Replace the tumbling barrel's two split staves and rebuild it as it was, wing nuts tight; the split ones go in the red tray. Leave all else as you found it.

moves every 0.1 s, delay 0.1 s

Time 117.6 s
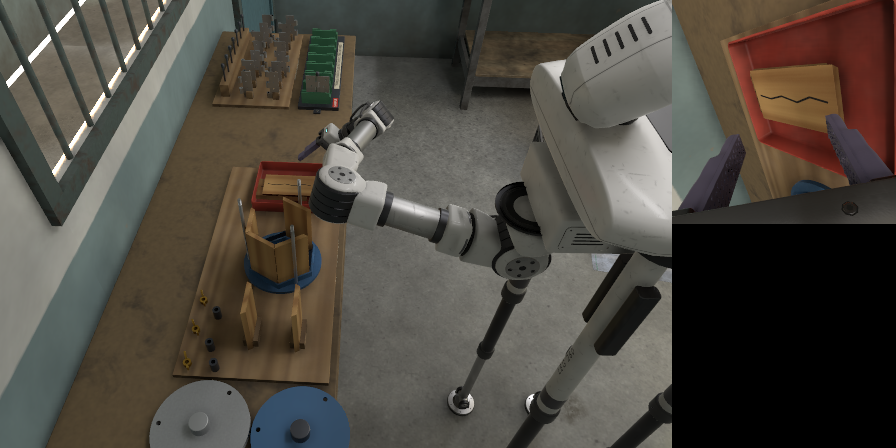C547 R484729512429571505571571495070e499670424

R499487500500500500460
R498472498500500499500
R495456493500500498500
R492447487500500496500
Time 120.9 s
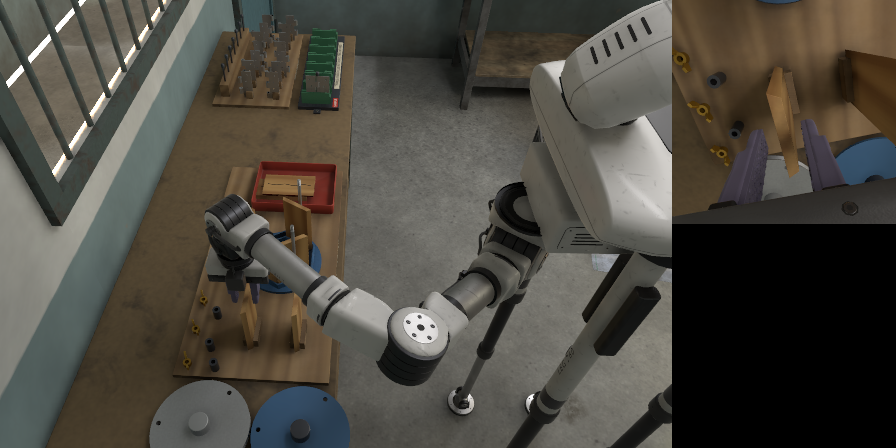C547 R455720399500600500600500493030e526672344

R500504500
hold
R500500500500500500470
hold
R500500500
hold
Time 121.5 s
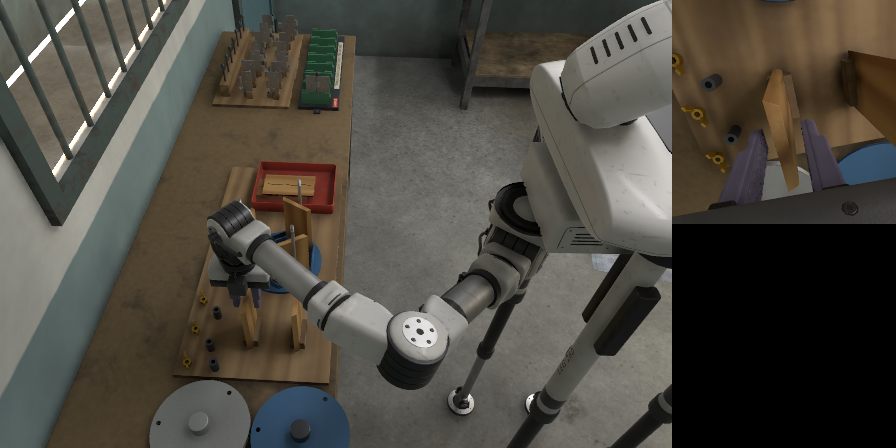C547 R455722399500600500600500493030e526672344

hold
hold
hold
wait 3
R500492500
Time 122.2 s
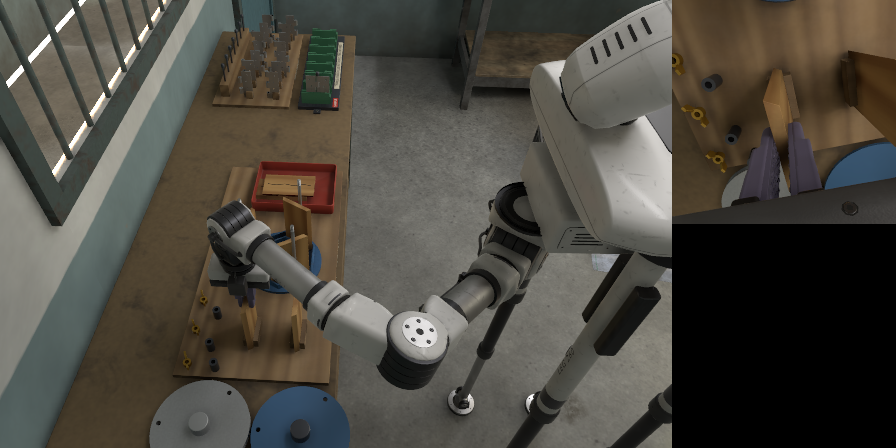C547 R455722399500600500600500493009e526672344

R500485500
R500480500
R499480502
R493482507500501500500
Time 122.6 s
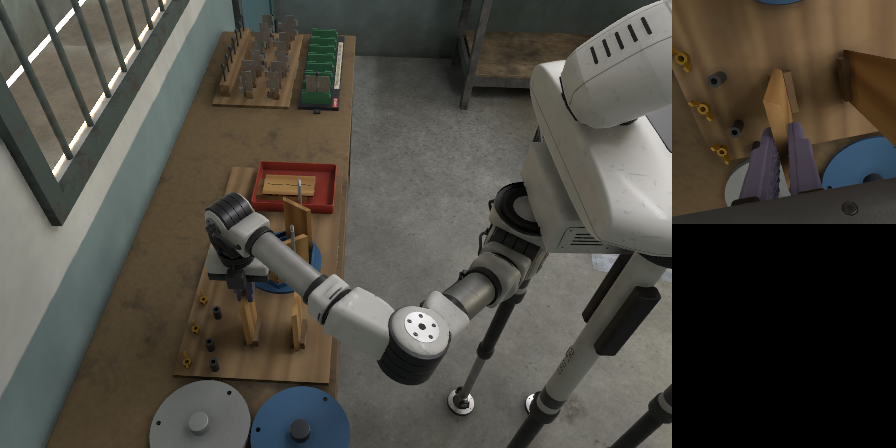C547 R455715399500600500600500493009e526669345

R485485514500502500500
R474487526500506500500
R466489537500510500500
R465492545500515500500
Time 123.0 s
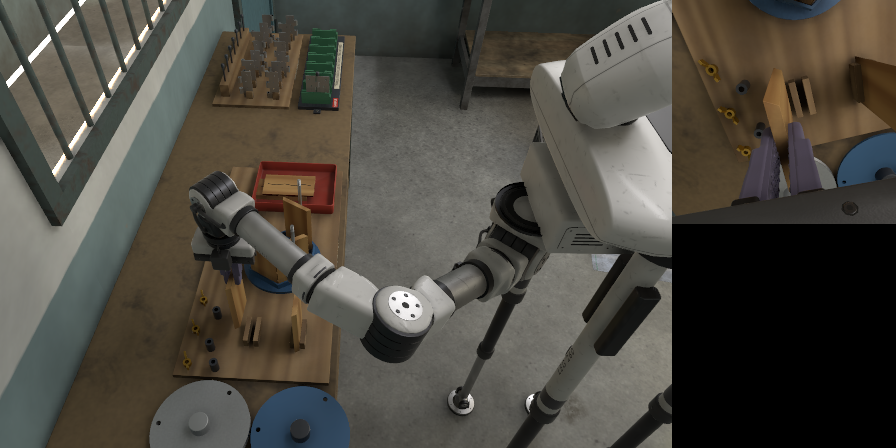C547 R445709409500600500599500485009e517666356

R468494550500519500500
R473496553500523501500
R478497556500526501500
R487499559500527501500
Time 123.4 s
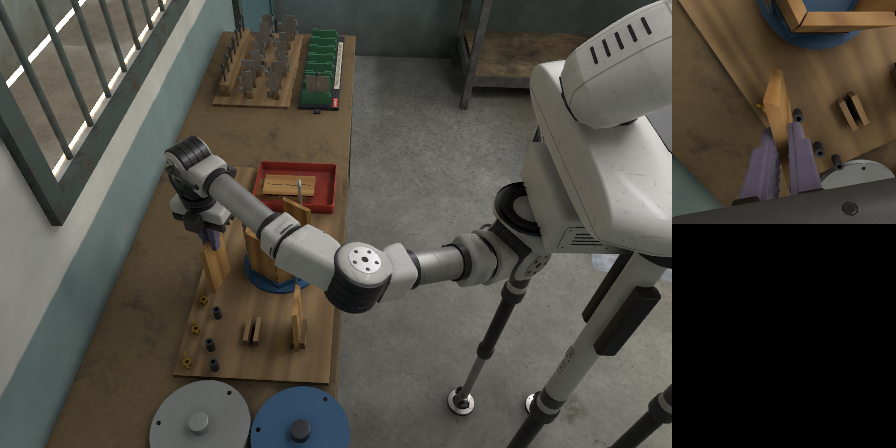C547 R433707430500600500590500456009e505666378

R495500560500527500500
R506502559500527500500
R516503557500526500500
R527504552500524501500
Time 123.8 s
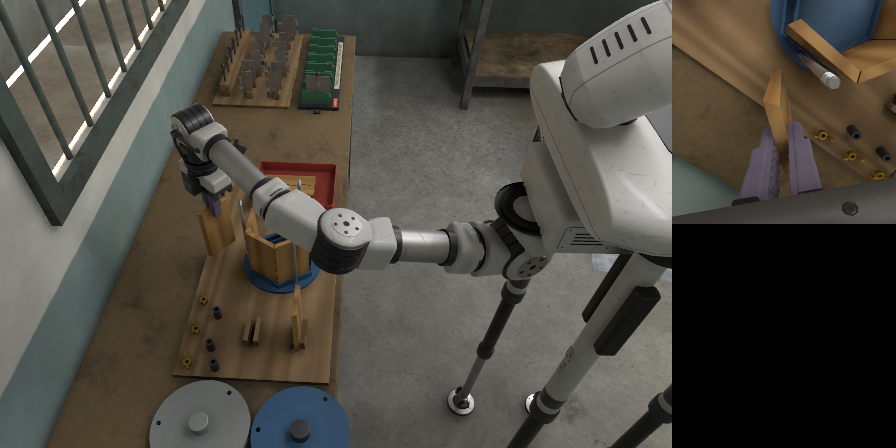C547 R435708455500600500566500425009e500667395

R535505546500521501500
R542506536501516500500
R544508525501511499500
R536508509500506499500
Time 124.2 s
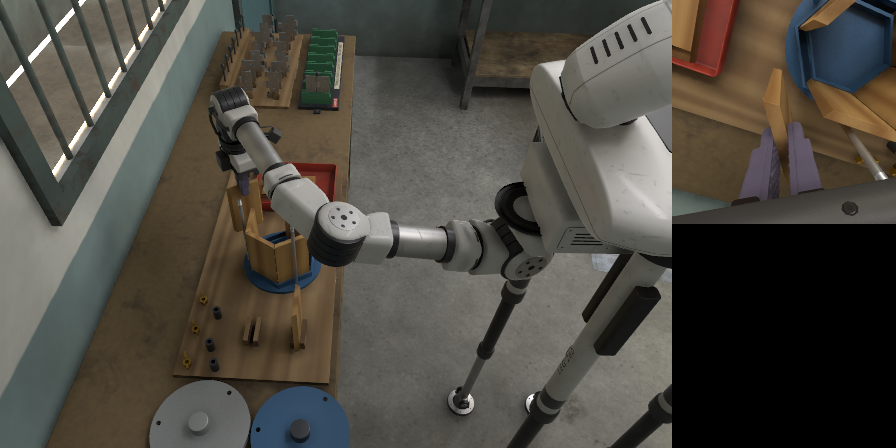C547 R451711471499600500546500411009e499668396

R524507497
R512504494
R504502497500500500500
hold
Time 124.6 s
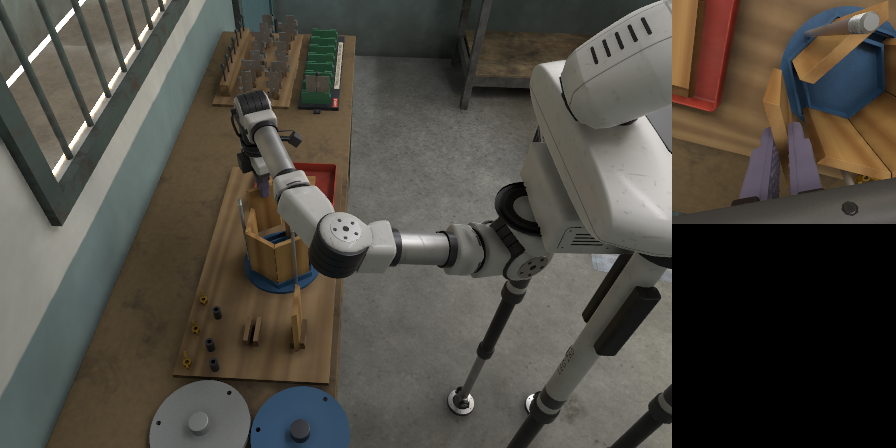C547 R458713470500600500544500410009e500668391

hold
R502501494
R505503488
R506504485501500500500
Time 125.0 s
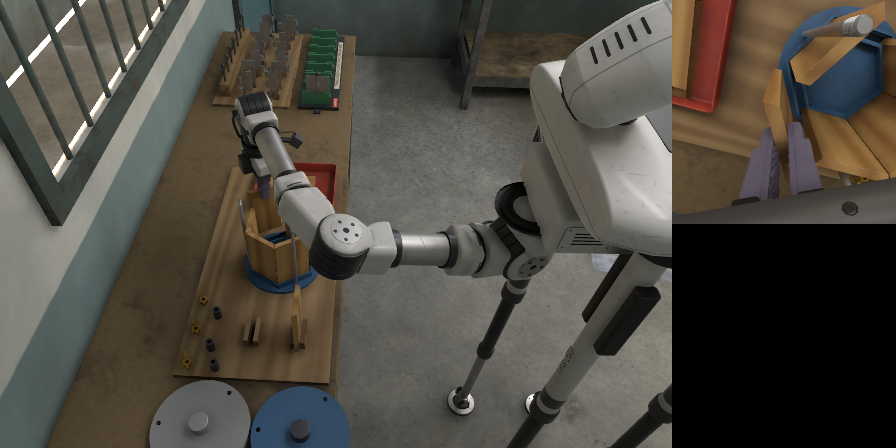C547 R459713468499600500544500410009e501669389

R506504487
R504505492
R501507497
R500509500
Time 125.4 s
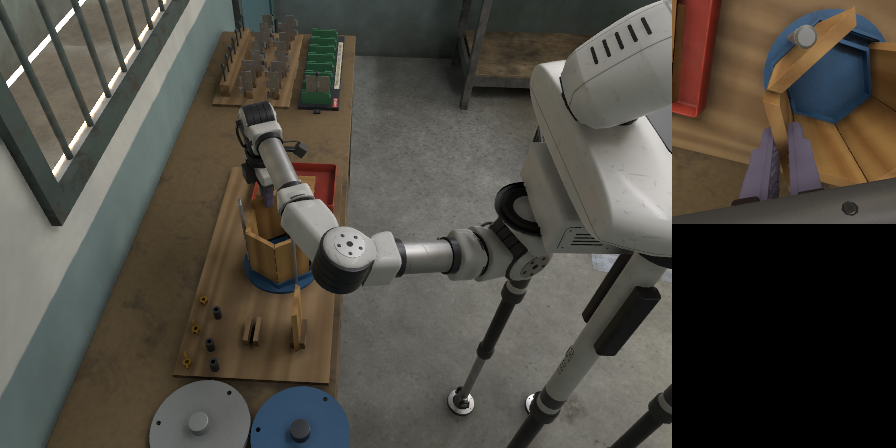C547 R461716464500600501544501410009e502670384

R500510500
R500511500
R499511500
hold
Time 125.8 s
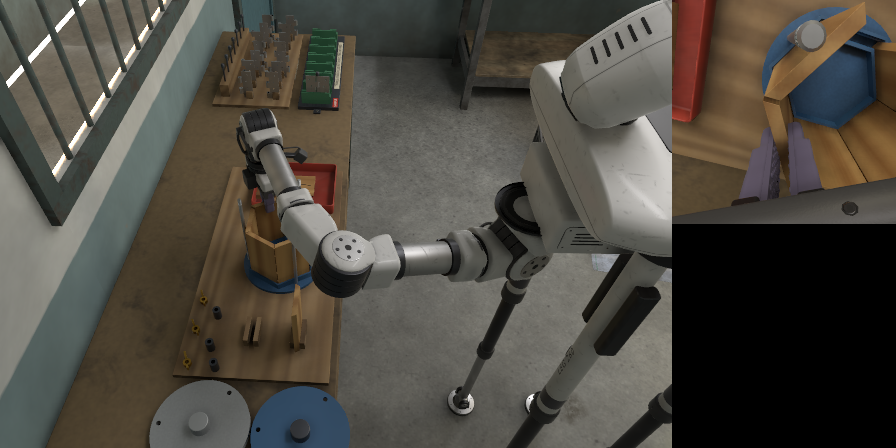C547 R461720464500600500544501410009e501672384

R500502500
hold
hold
R500502500500500500517
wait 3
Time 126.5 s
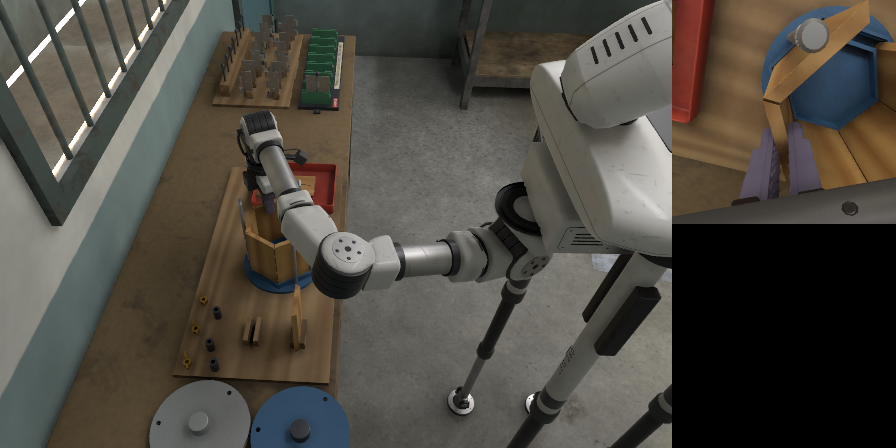C547 R461720464499600501544501410009e501672383

hold
hold
hold
hold
